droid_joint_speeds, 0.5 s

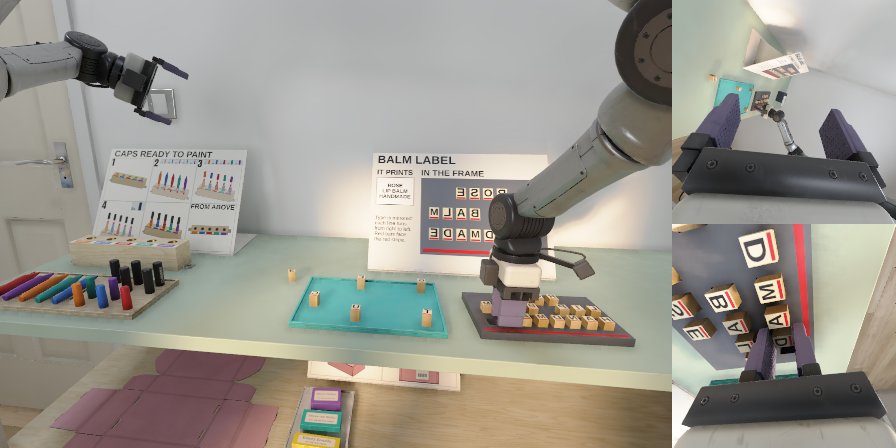R joints -15 44 -35 88 31 -53 103, 213 -373 830, 0 0 -100, -96 -29 0, 24. L joints -42 11 40 136 92 -74 22, 224 327 1194, 62 -66 -42, 27 -32 91, 94. Torso joints 724. Base. Camera -434 -331 1151, 89 38 -27, 39 -92 0

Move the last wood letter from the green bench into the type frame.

[-0.04, 0.09, 0.00, 0.18, 0.01, -0.08, 0.08, 0.66, 0.00, 0.00, 0.00, 0.00, 0.00, 0.00, 0.00, 0.00, -0.001, 0.000, 0.000, 0.000]
